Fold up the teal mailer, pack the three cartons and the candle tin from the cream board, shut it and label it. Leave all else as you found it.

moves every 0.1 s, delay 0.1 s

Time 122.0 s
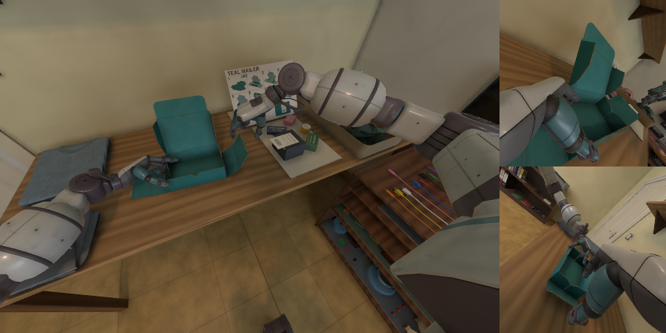C549 R494604377472595510408476470054t522499653i522594655m508554592e628569326 L418633356594534503504497400078t522507653i521370653m508445593e361603216

R523521509496497515500t500511500 Li487502496
R522528509496497514500t500512500 Li487502496
R520534508496498513500t500511500 Li487502496
R516538507496498511500t500505500i500498500 Li487502496m500501500
R507540505497498508500t500511499i501487498m500501498e497520493 Lt501486502i487502496
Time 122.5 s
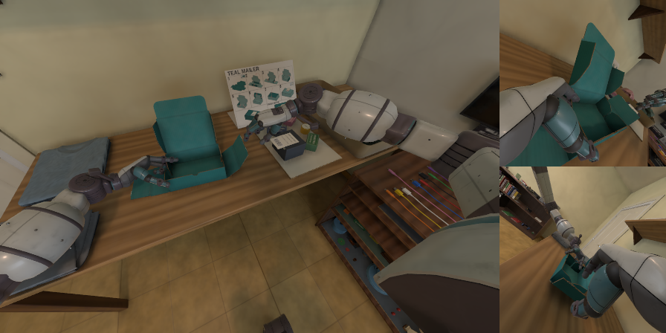C549 R505613379449586502418452468038t522516653i522594655m508554593e636576316 L418633356594534503504497400078t522507653i521370653m508445593e361603216

R496542502t500501500i500499500m500501500 Li487502496
R484534498t500503500 Li487502496
R473522494t500501500 Li487502496m500500499
R466505493t500502500 Li487502496
R462494492 Li487502497
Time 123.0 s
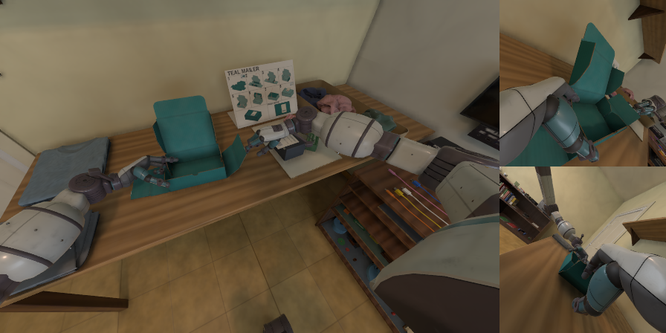C549 R502629378442581499423445468031t521521653i522592655m508555592e632586315 L418633356594534503504497400078t521507653i521370652m509446593e361603216

R462488492e486501512 Li488502497
R461489491e485501512 Lt501486503i488502497
R461493491e483504512 Li488502497
R459498491i499501500e480508512 Li488502497
R469502494i499502500e484506509 Li488502497
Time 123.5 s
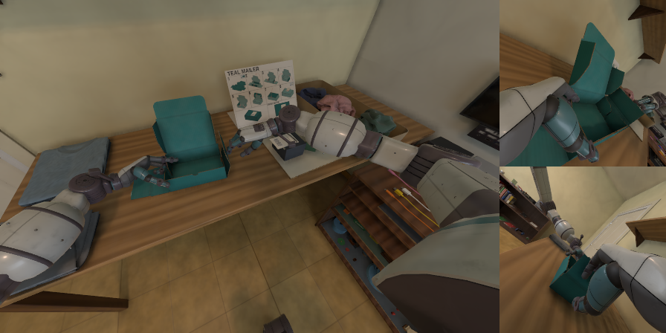C549 R484624373443582499423445468030t522523653i522592655m508555592e623588321 L418633356594534503504497400079t521507653i521370652m509446593e361603216

R483502498 Li488502497
Ri499506500 Li488502497
Ri499507501 Li488502497
R498503501i499507501 Lt501485502i488502497m499500499
R494505500i499507501 Li488502497
